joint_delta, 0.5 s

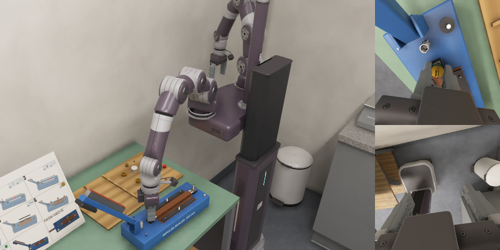R joints 20 3 20 129 0 28 -20, 303 -278 253, 0 0 -100, 0 -100 0, 94. L joints 106 54 14 80 0 32 -54, -64 633 91, 0 0 -100, 78 -63 0, 23. Torso joints 785. Base. Camera -810 1409 1127, 52 -68 -51, -77 -63 5

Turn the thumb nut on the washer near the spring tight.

R501500500500501500499500 L500499501500498501432495 B500500500
